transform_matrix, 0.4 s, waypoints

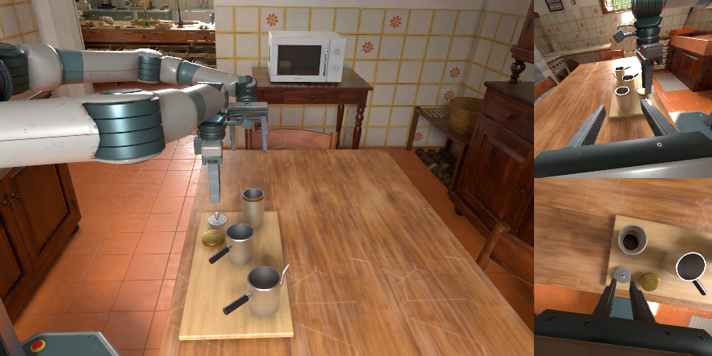R 593 129 103, 0 0 -100, 4 -100 0, 30. L 682 293 172, 4 -91 -41, -100 -4 0, 80. Base. Camera 683 -717 614, 5 88 -48, 100 -4 2
right matrix: 0.999 0.037 -0.003 0.593 0.037 -0.999 0.000 0.129 -0.003 0.000 -1.000 0.103; gripper: 0.030
left matrix: 0.018 -0.999 0.039 0.682 -0.407 -0.042 -0.912 0.293 0.913 0.000 -0.407 0.172; gripper: 0.080
base: 0.000 0.000 0.000

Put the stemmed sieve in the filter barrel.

right matrix: 0.999 0.044 0.002 0.594 0.044 -0.999 -0.002 0.130 0.002 0.002 -1.000 0.039
left matrix: 0.018 -0.999 0.038 0.683 -0.407 -0.042 -0.912 0.293 0.913 0.001 -0.407 0.171
